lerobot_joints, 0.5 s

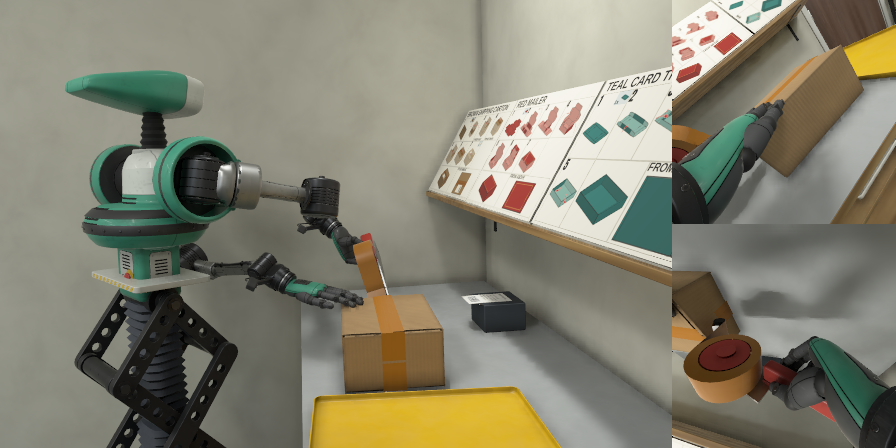R joints 80 19 -96 76 40 -113 -43, 530 -227 196, 18 -98 1, 12 2 -99, 14, tips 21 33 124, 21 64 127, 4 60 124, -13 54 121, -27 56 109. L joints 29 -7 -82 88 -2 -42 30, 261 -331 71, 18 -36 -92, -39 83 -40, 30, tips 55 -104 74, 27 -144 97, 4 -153 101, -18 -145 97, -40 -123 86. Torso joints 322. Base. Camera -591 -1339 503, 66 74 -14, 74 -67 -6
{"right_j1.pos": 80.0, "right_j2.pos": 19.4, "right_j3.pos": -95.7, "right_j4.pos": 75.6, "right_j5.pos": 39.7, "right_j6.pos": -113.4, "right_j7.pos": -43.2, "right_grip.pos": 15, "right_thumb_x.pos": 21.3, "right_thumb_y.pos": 32.8, "right_thumb_z.pos": 123.7, "right_index_x.pos": 20.8, "right_index_y.pos": 64.5, "right_index_z.pos": 127.0, "right_middle_x.pos": 3.7, "right_middle_y.pos": 60.2, "right_middle_z.pos": 124.3, "right_ring_x.pos": -12.9, "right_ring_y.pos": 53.9, "right_ring_z.pos": 120.8, "right_little_x.pos": -27.1, "right_little_y.pos": 55.6, "right_little_z.pos": 108.9, "left_j1.pos": 29.3, "left_j2.pos": -6.7, "left_j3.pos": -81.8, "left_j4.pos": 88.1, "left_j5.pos": -1.6, "left_j6.pos": -42.1, "left_j7.pos": 30.2, "left_grip.pos": 31, "left_thumb_x.pos": 55.2, "left_thumb_y.pos": -103.9, "left_thumb_z.pos": 74.2, "left_index_x.pos": 26.8, "left_index_y.pos": -143.7, "left_index_z.pos": 96.6, "left_middle_x.pos": 4.5, "left_middle_y.pos": -153.3, "left_middle_z.pos": 101.4, "left_ring_x.pos": -17.5, "left_ring_y.pos": -145.2, "left_ring_z.pos": 97.0, "left_little_x.pos": -39.5, "left_little_y.pos": -122.8, "left_little_z.pos": 85.6, "t1.pos": 322.1, "forward.pos": 0.0, "left.pos": 0.0, "turn_left.pos": 0.0}

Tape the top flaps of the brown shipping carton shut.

{"right_j1.pos": 73.0, "right_j2.pos": 6.1, "right_j3.pos": -102.7, "right_j4.pos": 52.3, "right_j5.pos": 37.4, "right_j6.pos": -109.6, "right_j7.pos": -52.0, "right_grip.pos": 0, "right_thumb_x.pos": 7.0, "right_thumb_y.pos": 60.0, "right_thumb_z.pos": 110.7, "right_index_x.pos": 20.1, "right_index_y.pos": 40.7, "right_index_z.pos": 118.2, "right_middle_x.pos": 4.6, "right_middle_y.pos": 55.6, "right_middle_z.pos": 122.4, "right_ring_x.pos": -12.0, "right_ring_y.pos": 49.6, "right_ring_z.pos": 118.8, "right_little_x.pos": -27.2, "right_little_y.pos": 55.1, "right_little_z.pos": 108.7, "left_j1.pos": 29.8, "left_j2.pos": -7.3, "left_j3.pos": -82.0, "left_j4.pos": 86.8, "left_j5.pos": 0.1, "left_j6.pos": -43.5, "left_j7.pos": 29.7, "left_grip.pos": 15, "left_thumb_x.pos": 55.9, "left_thumb_y.pos": -103.2, "left_thumb_z.pos": 74.9, "left_index_x.pos": 26.8, "left_index_y.pos": -139.3, "left_index_z.pos": 100.8, "left_middle_x.pos": 5.5, "left_middle_y.pos": -142.3, "left_middle_z.pos": 112.4, "left_ring_x.pos": -17.9, "left_ring_y.pos": -143.3, "left_ring_z.pos": 100.4, "left_little_x.pos": -39.4, "left_little_y.pos": -121.9, "left_little_z.pos": 86.3, "t1.pos": 322.5, "forward.pos": 0.0, "left.pos": -0.1, "turn_left.pos": 0.0}
